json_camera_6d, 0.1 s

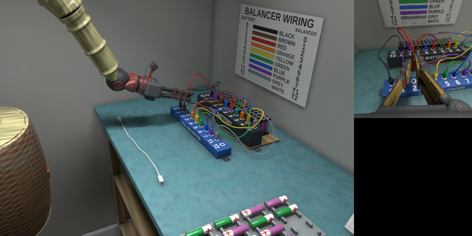R 38 -90 1177, 89 16 42, 32 41 -85, 11. Base. Camera 576, 0 -89 -45
{"arm": {"position": [0.038, -0.090, 1.177], "rotation": [0.312, -0.897, -0.313, 0.324, 0.410, -0.853], "gripper": 0.011}, "base": [0.000, 0.000, 0.000]}

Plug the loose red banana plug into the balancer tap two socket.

{"arm": {"position": [0.039, -0.072, 1.187], "rotation": [0.306, -0.896, -0.322, 0.339, 0.418, -0.843], "gripper": 0.000}, "base": [0.000, 0.000, 0.000]}
